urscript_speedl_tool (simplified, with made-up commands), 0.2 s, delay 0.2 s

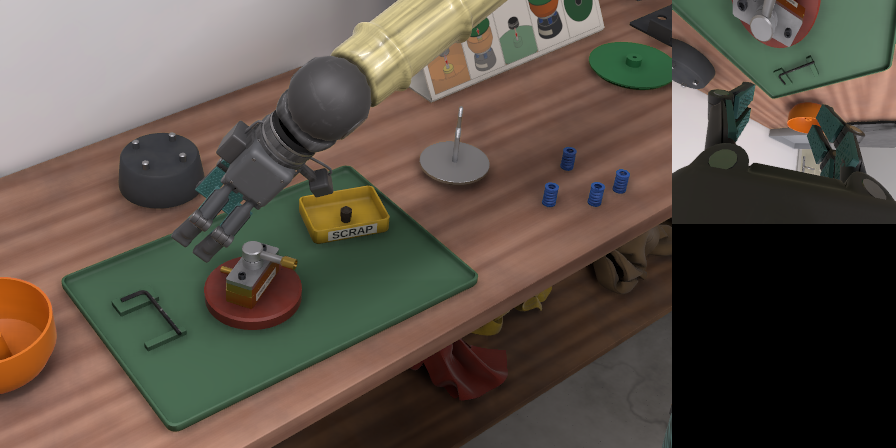R -126 791 974, -59 80 11, -20 -1 -98, 80. Camera 957, 2 63 77, 100 -3 0

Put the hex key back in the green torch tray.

halt
